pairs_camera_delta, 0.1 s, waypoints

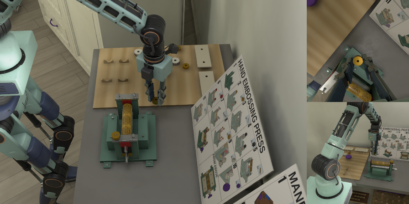R 8 -15 1215, 3 65 76, 84 39 -37, 25. Base. Camera 1046, -3 -65 -76

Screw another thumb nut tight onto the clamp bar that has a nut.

position x=-23 y=+24 z=-37 rotation rx=-0.6 ry=-12.7 rz=-14.8 grip=-12 | base forward=-1 left=+0 turn_left=+0.0
